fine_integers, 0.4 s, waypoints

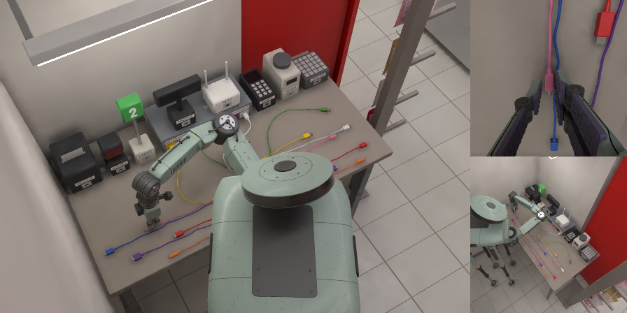R 239 438 52, -5 7 -100, -87 -50 0, 18. Base. Camera -577 99 1771, 54 2 -84, 3 -100 -1
23944,43790,5237,-26845,15506,1170,1765,0,0,0

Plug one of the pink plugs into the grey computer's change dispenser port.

24118,43926,2529,-26968,15737,565,1783,2,3,1
